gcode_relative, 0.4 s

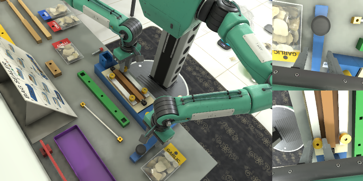R 438 66 98, 0 0 -100, 99 -11 0, 23. L 584 369 60, -1 0 -100, -13 -99 1, 45. Base. Camera 966 497 854, -50 -33 -80, -68 72 13

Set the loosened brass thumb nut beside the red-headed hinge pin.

T1 G91 G1 X0.5 Y-0.1 Z1.8 A0.0 B0.2 C0.4 S0.0
